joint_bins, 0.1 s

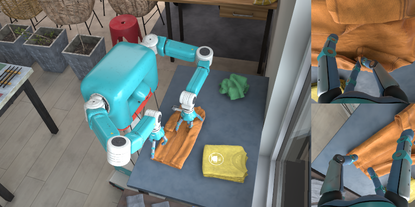R joints 94 57 -95 137 86 -69 86, 301 -169 90, 1 0 -100, 98 22 1, 36, tips 0 -25 123, 94 0 110, 0 24 123, -97 0 108. L joints 83 28 -80 102 -98 82 -131, 388 30 55, 0 -1 -100, -75 66 -1, 0, tips 0 1 124, 75 0 122, 0 -10 126, -78 0 121. Torso joints 410. Base. Camera 841 -870 1369, -40 54 -74, 87 48 -12

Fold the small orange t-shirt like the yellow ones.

128 128 128 128 128 128 128 73 128 128 128 128 128 128 128 128 128 128 128 128 128 129 128 133 128 129 130 0 128 128 128 128 128 128 128 128 128 128 128 128 128 128 128 128
